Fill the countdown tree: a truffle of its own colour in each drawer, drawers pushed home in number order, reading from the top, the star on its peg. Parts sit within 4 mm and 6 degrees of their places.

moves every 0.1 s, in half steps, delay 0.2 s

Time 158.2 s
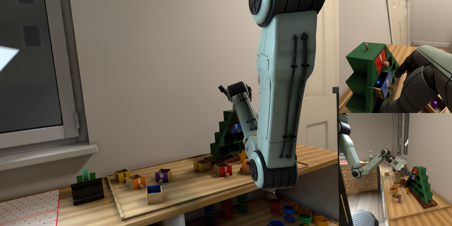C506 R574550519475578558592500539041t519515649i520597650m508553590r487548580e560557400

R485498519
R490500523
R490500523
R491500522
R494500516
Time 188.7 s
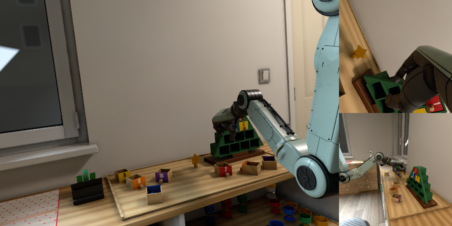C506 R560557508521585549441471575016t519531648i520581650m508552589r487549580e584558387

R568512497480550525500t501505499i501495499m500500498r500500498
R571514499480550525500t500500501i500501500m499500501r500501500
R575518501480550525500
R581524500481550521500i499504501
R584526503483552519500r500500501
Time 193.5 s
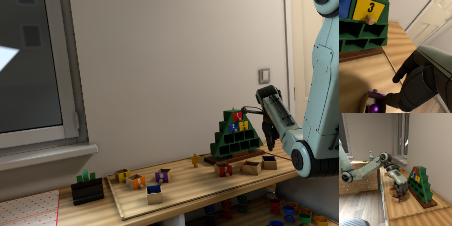C506 R607573506500600500558500582015t520532649i520580650m508552590r487549580e590554402

R499484499499480499500t500491500i499509500
R496490499499466499500t500489500i499511500
R497494497498454496500t500489500i500511500
R496496496500448494500t500488500i500511500
R493496496501444493500
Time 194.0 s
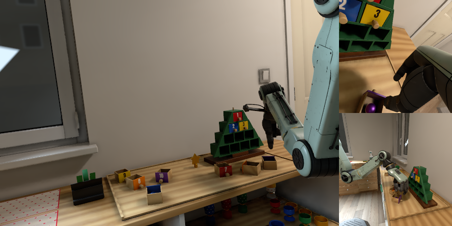C506 R607570506501600499544500590027t519524649i520589650m508552590r487549580e591554403

R493496493501444493500
R493498493502446491500
R493498493504446493500
R492498490505444491500
R492500490505444491500
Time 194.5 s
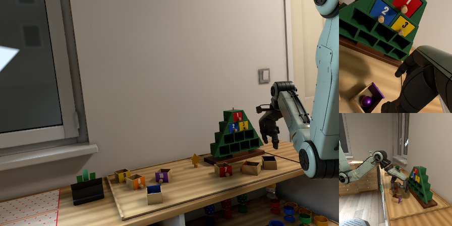C506 R605569505509600502493498600045t519512649i520600650m508552590r487549580e594554400

R492502490505446491500
R492504490507446490500
R491506489508446488500
R491508489508446488500
R494514489507446490500
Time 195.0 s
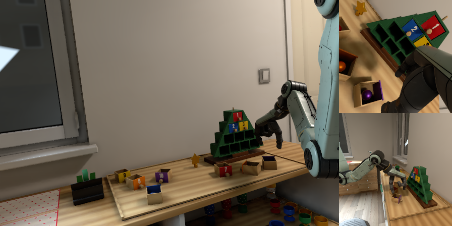C506 R603569503514598514443496582045t519512649i520600650m508552590r487549580e597554400

R495516490508446491500
R497518492507452493500
R495520493505462494500
R498516496504472496500
R500512497503482497500
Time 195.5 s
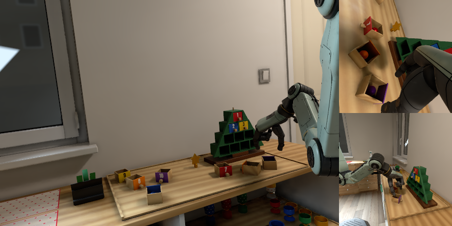C506 R601572501512595529410498544045t519512649i520600650m508552590r487549580e600553401

R500506500501492499500
hold
hold
hold
R500508497
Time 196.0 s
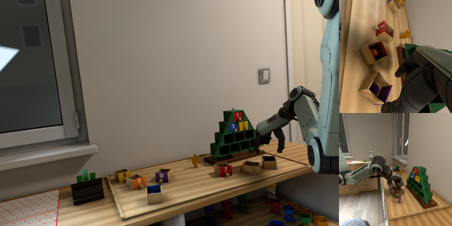C506 R601575501510594533404500529045t519512649i520600650m508552590r487549580e601553402

R500520497
R500532500
R500538500
R499534499
R501526499499500499500
R501520499
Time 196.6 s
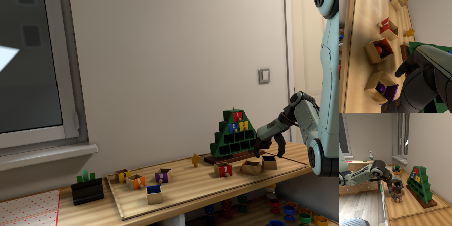C506 R601581500510594533405500530045t519512649i520600650m508552590r487549580e600554400

R500514500
R499508499
hold
R500500500
hold
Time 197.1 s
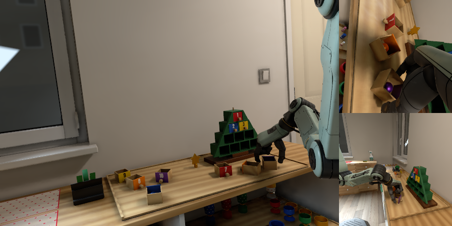C506 R601587500511594532405501530045t519512649i520600650m508552590r487549580e599554399

Rt500501500i500499500
Rt500505500i500496500
hold
Ri500496500
Rt500504500i500495500
Rt500504500i500495500
Ri500495500
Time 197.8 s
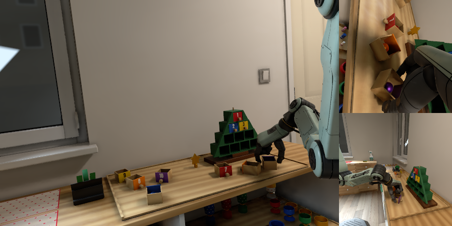C506 R601587500511594532405501530038t519517649i520595650m508552590r487549580e599554399

Rt500504500i500494500
Rt500504500i500494500
Rt500506499i500493499m500500499
Rt502521495i503479495m500500497r500500497
Rt503535490i505466489m500500496r500500496
R500498500t504540488i506463487m500500496
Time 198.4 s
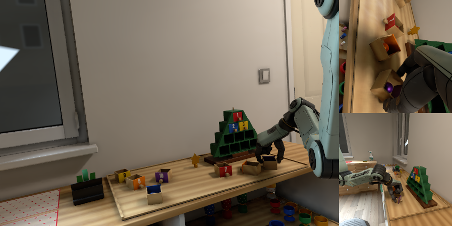C506 R601587500511594532405501530031t519521649i520589650m508552589r487549580e599554399

R500490500499500501500t504541488i506462487m500500496r500500497
R500480500m501500496r500500497
R500468500500506500500m501500496r500500497
R499460501500516500500m500500496r500500497
R499466504499530501500t506540488m500500496r500501497
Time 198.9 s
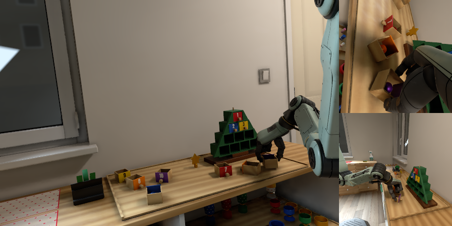C506 R601584500510594532405500530029t518522649i524588650m508552583r487549574e600554400

R499478504500542500500
R499492507500548500500t507540488m500501497r500501497
R497504506500552500500
R496514502500548500500t508540488m500501498r500501497
R494524497501540499500
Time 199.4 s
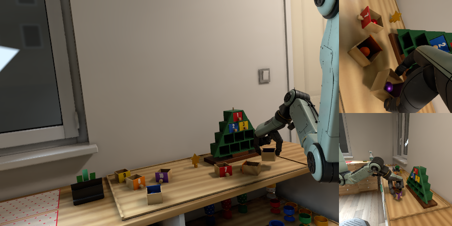C506 R601578502520595526421500562029t518522649i525588650m508553577r487550570e597555396

R496532499501524499500
R499532499
R500526497
R500516500
hold
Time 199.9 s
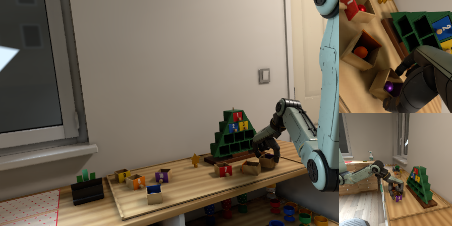C506 R601585501526594520439501579029t520522649i525588650m508553576r487551567e593558389

Rt507540488i501462487m500501500r499501500
hold
hold
Rt503532492i504471492
Rt499511499i502490499
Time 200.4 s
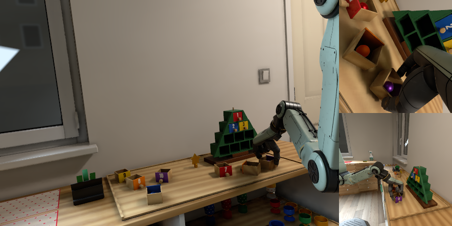C506 R601586501526594520439500579030t524522649i519588650m508554576r486552567e593558389

Rt498500500i502500500
Rt498499500i502501500
R500502500
Rt499500500i500501500
Rt500498500i500502500
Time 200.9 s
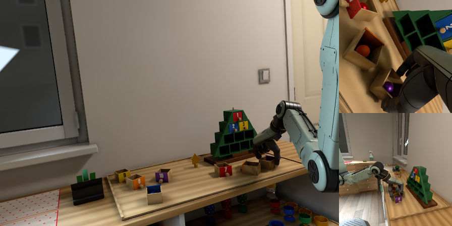C506 R601586501526594520439500579034t523519649i521590650m508554576r486552567e593558389

Rt499494499i500506500m500499504r501498503
Rt498492499i499510500m500498508r501497507
Rm500498509r501497508
Rt498497500i499504500m500499508r500499507
Rm500500506r500500505
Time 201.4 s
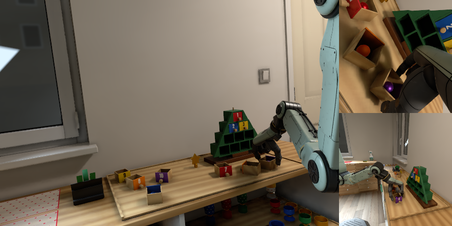C506 R601587501526594520439500579043t521513648i520598650m508553582r487549572e593558389

Rr500500504
R501500501496500504500t500501500
R503500503491502510500
R506498505487502518500
R510500507481500526500
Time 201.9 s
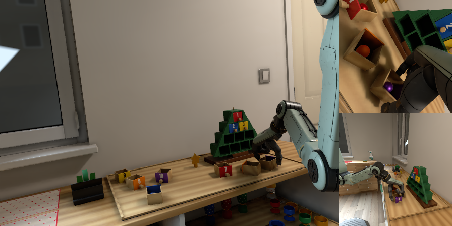C506 R601587501524595518439501579046t520511648i520600650m508552589r487548579e593558389

R513500509475500534500
R516502512469500540500
R516502512467500543500
R516502512467502543500
R515504511471502538500
